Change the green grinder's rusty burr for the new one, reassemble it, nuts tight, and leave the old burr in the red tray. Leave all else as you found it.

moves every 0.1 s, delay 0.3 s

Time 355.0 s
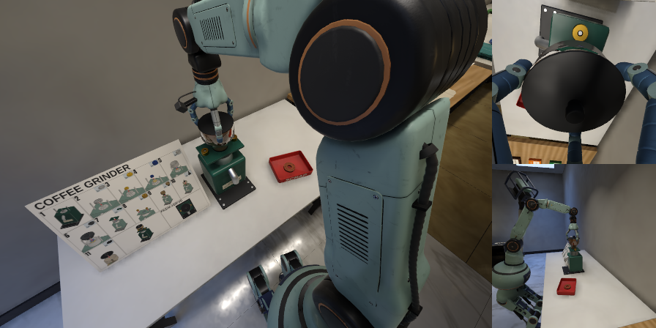C553 R472598362500600500469500595102t500440647i548530646m448532646e523520293 E478553

R499504500500500500500t498510500
R500503500501500500500t498510500
R500503500501500500500t498510500
R500502500501500500500t498510500
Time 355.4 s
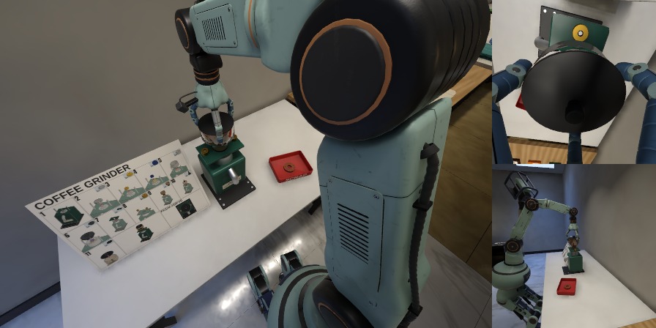C553 R472598362499600500469500595102t500440647i548530646m448532646e523520293 E478553

R500502500501500500500t498510500
R500500501500500500500t498510500
Rt498510501
Rt498510500
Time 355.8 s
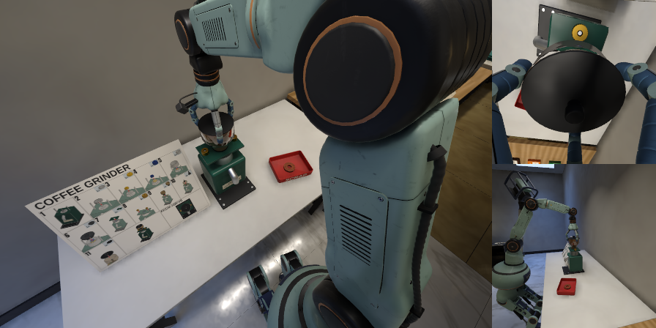C553 R473598362499600502469498595102t500440647i548530646m448531646e524519292 E478553

R500500500t498510500
Rt498510500
Rt498510500
R501499500499500499500t498510500
R502499500498500498500t498510500
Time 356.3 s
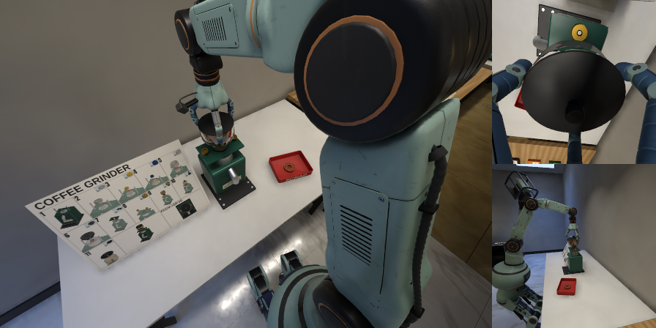C553 R473598362499600502469498595102t500440647i548530646m448531646e524519292 E478553

Rt498510500
R502501500t498510500
R502502500t498510500
R501503500t498510500m528490497
R501504500t498510500
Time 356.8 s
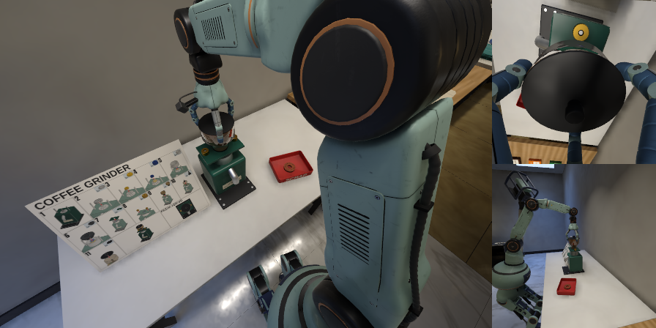C553 R473598362500600500469500595102t500440647i548530646m448532646e524520293 E478553

R501499500500500500500t498510501
Rt498510500m526490498
Rt498510500
Rt498510500
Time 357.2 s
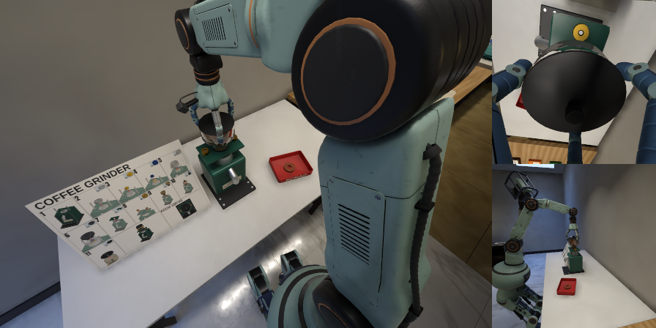C553 R473598362499600501469499595102t500440647i549530646m449532646e524520293 E478553

Rt498510500
R500500500500500499500t498510500
R501500500t499506500i484495500m516494500
R501500500500499499500t500501500i497499500m503499500
R501500500500498499500t500498500i501501500m499501500
